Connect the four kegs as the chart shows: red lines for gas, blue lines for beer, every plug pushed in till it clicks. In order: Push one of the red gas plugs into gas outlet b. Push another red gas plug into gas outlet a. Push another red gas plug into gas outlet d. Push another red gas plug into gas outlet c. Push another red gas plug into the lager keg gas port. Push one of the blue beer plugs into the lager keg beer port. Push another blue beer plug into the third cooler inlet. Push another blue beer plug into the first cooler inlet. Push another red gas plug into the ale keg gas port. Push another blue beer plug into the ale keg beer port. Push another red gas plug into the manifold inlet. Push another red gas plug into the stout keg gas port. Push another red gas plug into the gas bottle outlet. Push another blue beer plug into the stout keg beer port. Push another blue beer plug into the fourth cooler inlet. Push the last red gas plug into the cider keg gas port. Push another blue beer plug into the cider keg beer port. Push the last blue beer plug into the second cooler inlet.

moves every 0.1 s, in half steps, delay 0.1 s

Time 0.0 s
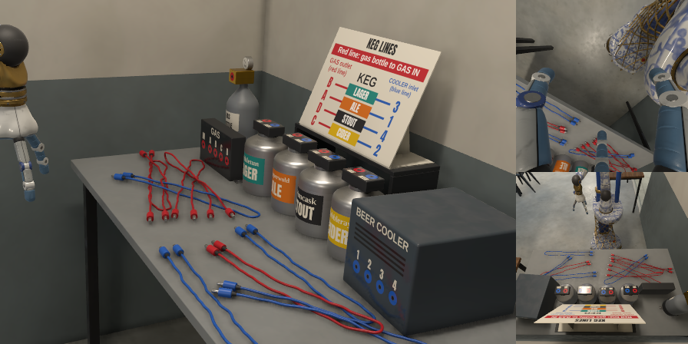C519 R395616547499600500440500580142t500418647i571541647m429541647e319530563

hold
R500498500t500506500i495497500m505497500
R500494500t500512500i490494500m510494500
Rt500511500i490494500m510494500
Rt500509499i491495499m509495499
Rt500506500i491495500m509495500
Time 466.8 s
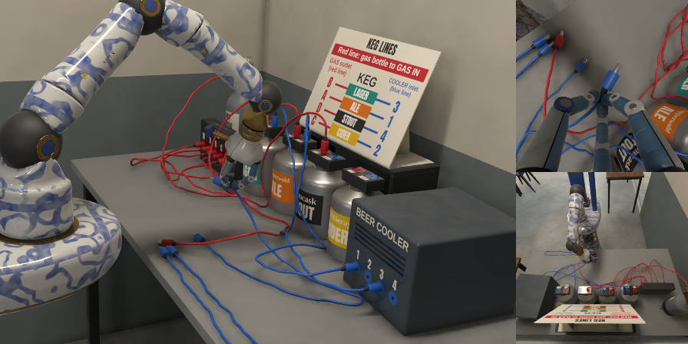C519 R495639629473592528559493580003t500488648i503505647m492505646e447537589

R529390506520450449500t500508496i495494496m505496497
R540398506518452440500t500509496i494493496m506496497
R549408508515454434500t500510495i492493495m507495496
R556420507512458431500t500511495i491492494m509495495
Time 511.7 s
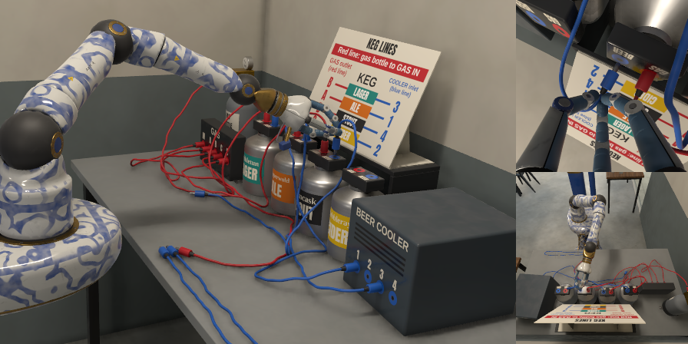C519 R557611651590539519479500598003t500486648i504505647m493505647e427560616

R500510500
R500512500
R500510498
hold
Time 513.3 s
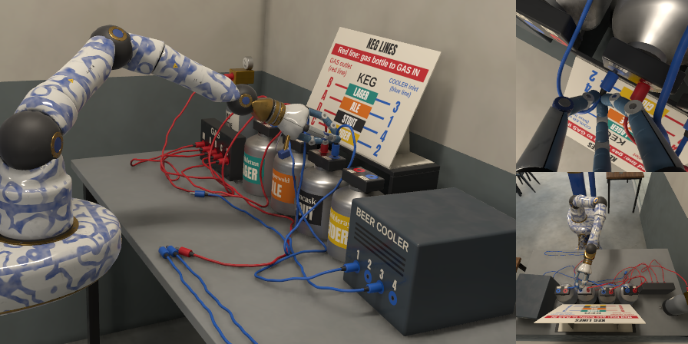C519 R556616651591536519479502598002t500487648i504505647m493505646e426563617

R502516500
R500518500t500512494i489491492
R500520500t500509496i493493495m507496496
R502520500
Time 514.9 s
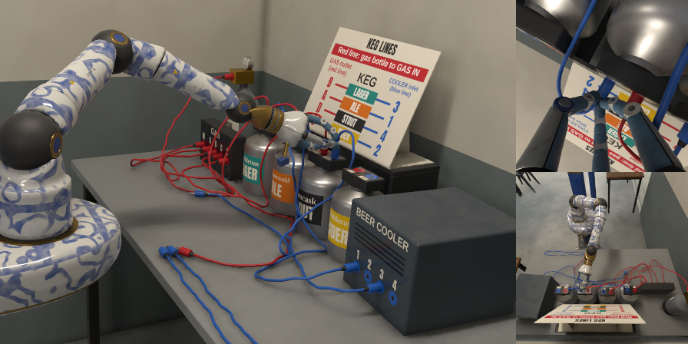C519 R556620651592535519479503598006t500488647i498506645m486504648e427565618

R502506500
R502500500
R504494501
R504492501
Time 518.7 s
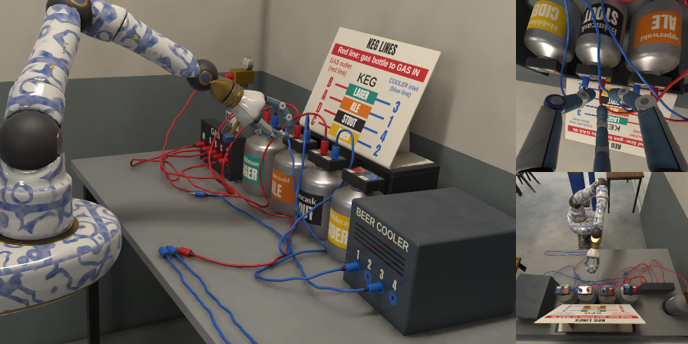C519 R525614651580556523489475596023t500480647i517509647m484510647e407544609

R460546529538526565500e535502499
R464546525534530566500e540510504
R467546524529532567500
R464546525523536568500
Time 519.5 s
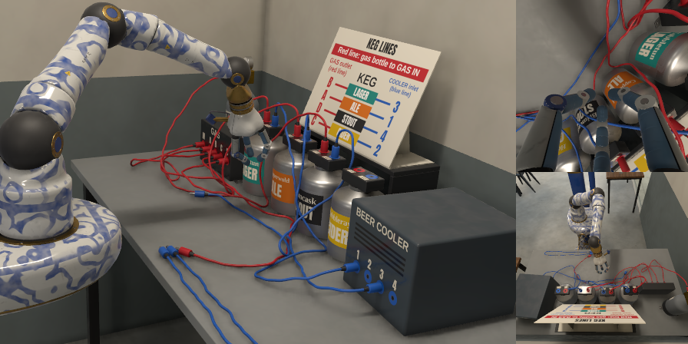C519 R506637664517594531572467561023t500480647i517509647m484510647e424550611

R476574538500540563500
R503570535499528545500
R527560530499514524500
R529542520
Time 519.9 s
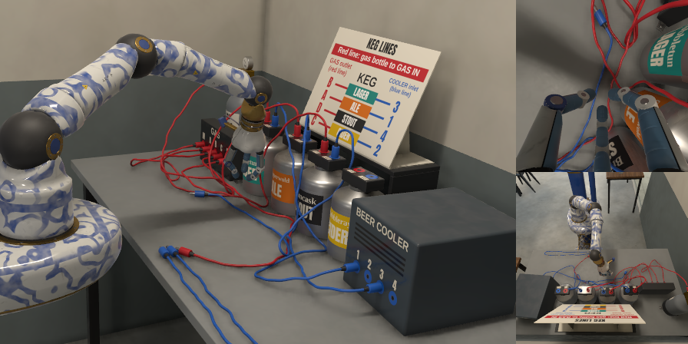C519 R502650670491595529591496541023t500480647i517509647m484510647e440566613

R522526511
R511512504502500500500
hold
hold
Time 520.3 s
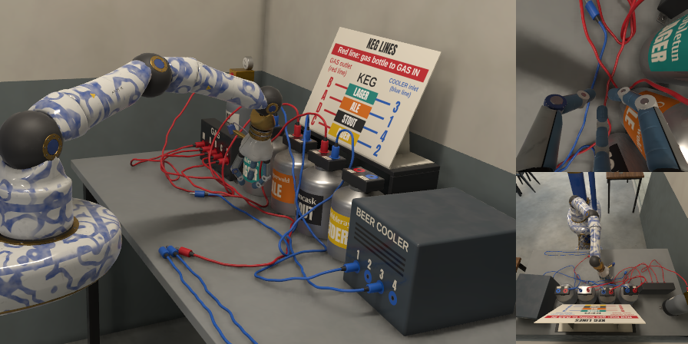C519 R506656673487595529592500539023t500480647i517509647m484510647e448576612

hold
R500512500502496500500e502512502
R498528498504488503500e506524499
R497548495507474504500
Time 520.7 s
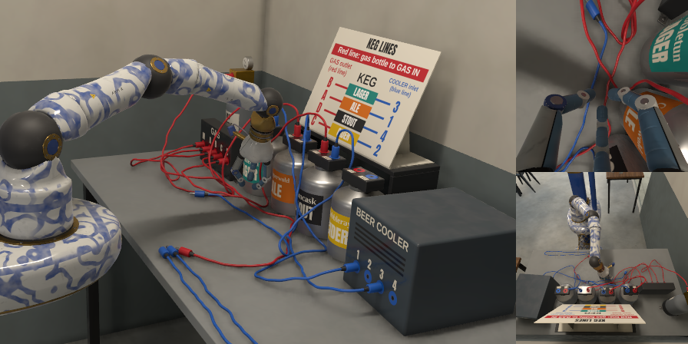C519 R506657674487594530592500540023t500480647i517509647m484510647e448576612

R497560495511464504500
R498560498511470504500
R498552498507480504500
R498540500
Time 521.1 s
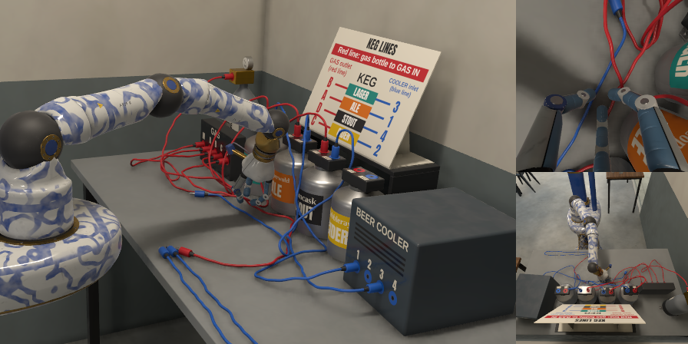C519 R505670673476592532580500559023t500480647i517509647m484510647e455586610

R500530500
R500524500
R502518500
R500512500
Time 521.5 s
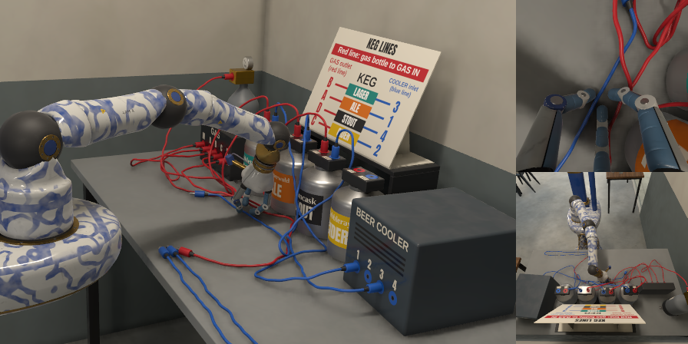C519 R505676673475591532579500561023t500480647i517509647m484510647e457592609

R500508500m499500501
Rm497500502
Rm496501502
Rm494501503
Rm493502503
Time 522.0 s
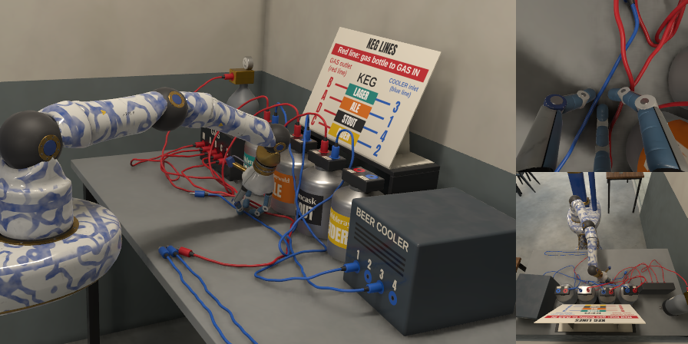C519 R505677673476591532579499561020t500480647i517509647m487508645e458593608

Rt500503500i497498500m497500503
Rt500505500i495497500m500499502
Rt500505500i495497500m501498502
Rt500505500i495497499m502498501
R498504500t500505500i495497499m501498501
Rt500505500i495497500m502498501
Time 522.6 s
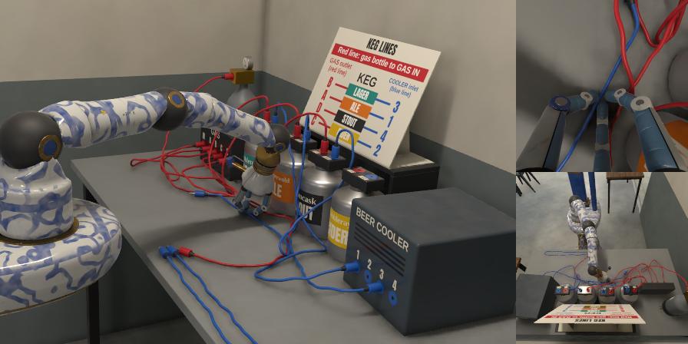C519 R505677673476591532579499561010t500486647i512507647m491506645e458593608

Rt500506500i496498500
Rt500506499i496498500m502497501
Rt500503499i495497500m498499501
Ri494496499m498499500
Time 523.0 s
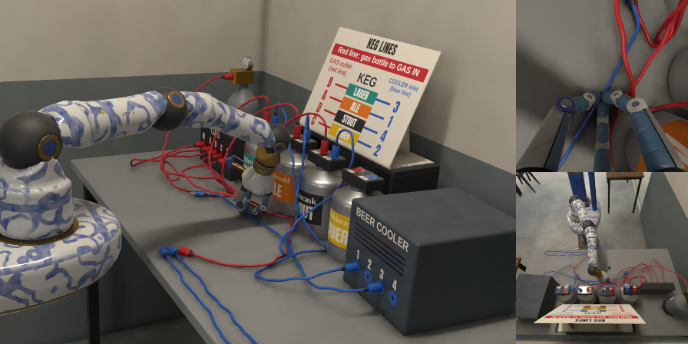C519 R505677673475591532579499561004t500489648i508505647m492506647e458593608

Ri493496499
Rt500506498i495497497m502497499
Rt500509496i491495494m507495497
Rt500513494i488493491m511492494
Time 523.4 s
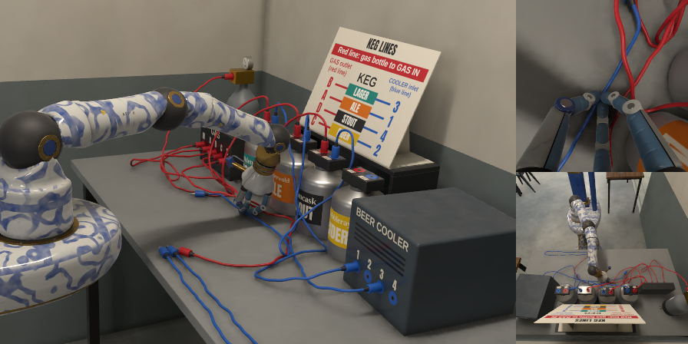C519 R505677673475591533579499561003t500488648i506503649m492506646e458593608

Ri487492491
Rm511492493
Rt500512494
hold
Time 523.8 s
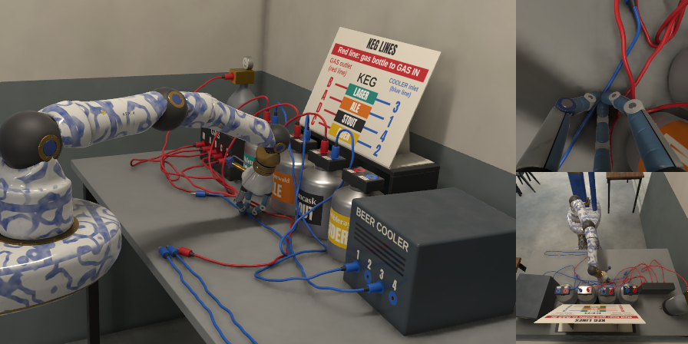C519 R505677673475591533579500561001t500490648i505504648m493505646e458593608

hold
R497502493
R495500485
R489496471
R482492456
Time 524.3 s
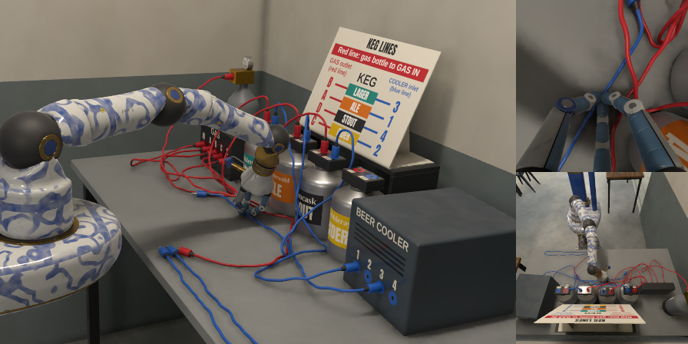C519 R504677671475591533579499561001t500490648i505504648m493505646e457591609

R474490448t500510495i489492493m509494495
R470492445t500511494i488492492m510493494e467446512
R468496445498496502500t500512494i487492491e470456508
R466498444498494502500
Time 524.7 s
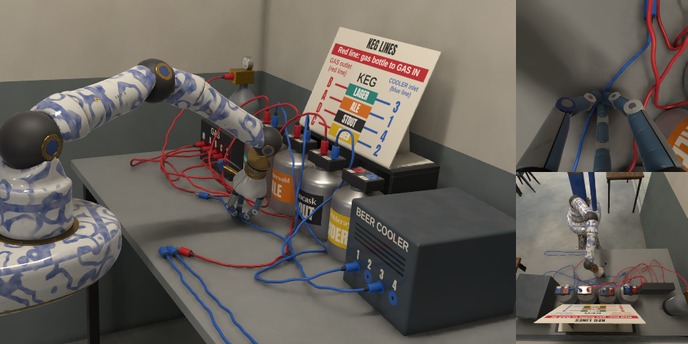C519 R500675661476591533579499561001t500490648i505504648m493506646e450578611

R464498446498490500500
R461500449498486500500
R458500455498484502500
R455502458498484502500e479476502
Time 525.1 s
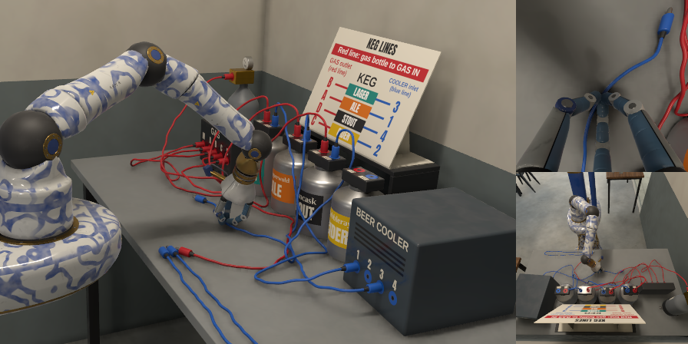C519 R491675649473591531574499567000t500490648i504504647m493505646e446570612

R458504465498484500500e479482504
R464504474500484500500e485488503
R475504483500488502500t500510495i490493493m509494495
R484502489498492502500t500508496i493495495m505495497
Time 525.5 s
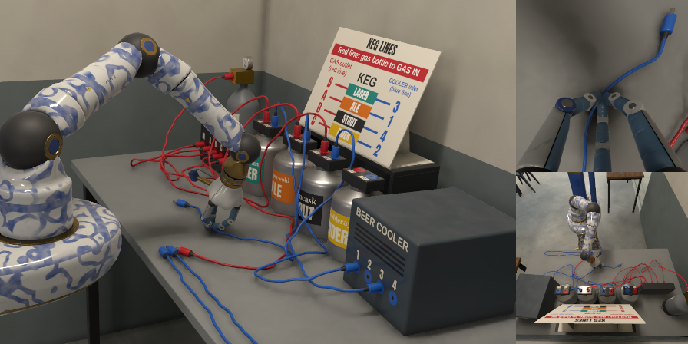C519 R483676642470591528566499575000t500490648i504504647m493505646e442565612

Rt500507497i494495496m504496498
hold
R500500500
hold
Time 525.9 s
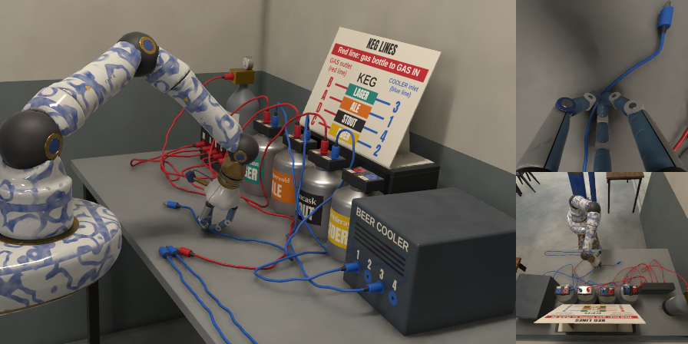C519 R482676641469591526564500576001t500489648i505504647m493506647e441565612

hold
Rt500504497i498498497m501498498
Rt500497498i506502498m495501499
Rt500492498i511505499m491504500
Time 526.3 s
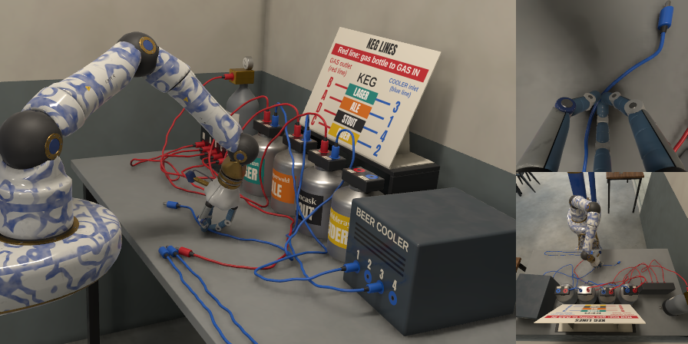C519 R482676641469591526564500576002t500489648i505504647m493506646e441565612

Rt500492499i511506500m491504501
Rm493503501
Ri503502501
Rm496501501
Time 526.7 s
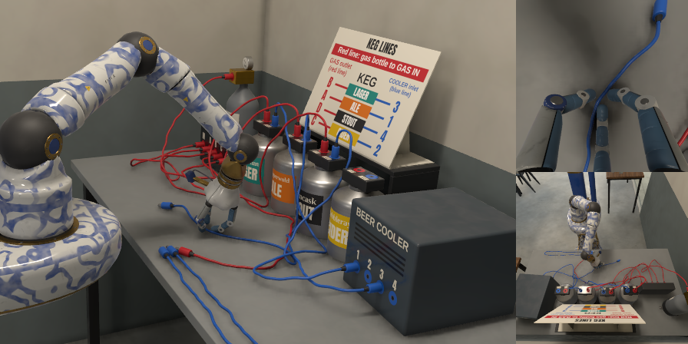C519 R482676641469591526564500576021t500481646i516509646m486509646e441565612

R500498498
R505488497t500501500m496501502
R509472494m496501502
R511442496500498500500m499500500
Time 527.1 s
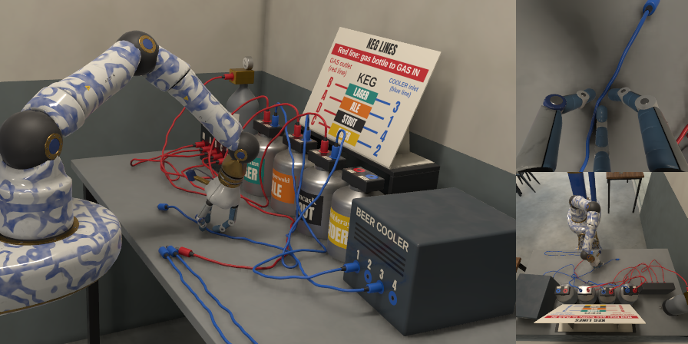C519 R482674641469591526564500576023t500481646i516510647m482510647e441564612

R507420506500496500500m501500500
R484422540500490500500m502500499e468466498
R459440573500484500500e457486512
R442454594500480500500e458498518
